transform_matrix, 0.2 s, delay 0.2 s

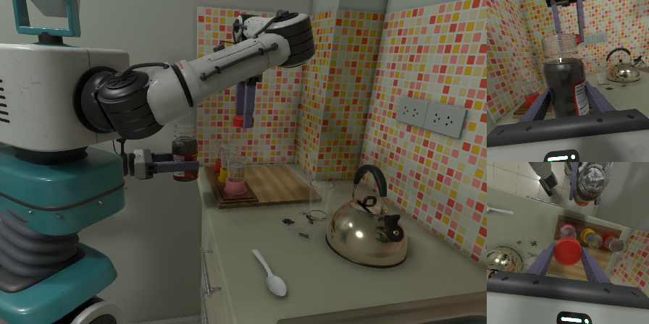R 491 -208 253, 0 0 -100, 66 75 0, 64. L 404 -86 128, 74 -67 0, -67 -74 0, 76. Base. Camera -332 -654 437, 84 45 -32, 48 -87 5
right matrix: -0.751 0.660 -0.004 0.491 0.660 0.751 0.004 -0.208 0.006 0.000 -1.000 0.253; gripper: 0.064
left matrix: -0.001 -0.673 0.739 0.404 -0.005 -0.739 -0.673 -0.086 1.000 -0.005 -0.002 0.128; gripper: 0.076
base: 0.000 0.000 0.000

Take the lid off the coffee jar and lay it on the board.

right matrix: -0.323 0.946 0.000 0.522 0.946 0.323 0.000 -0.250 0.000 0.000 -1.000 0.188; gripper: 0.054
left matrix: -0.004 -0.674 0.739 0.404 -0.004 -0.739 -0.674 -0.086 1.000 -0.006 0.000 0.129; gripper: 0.066
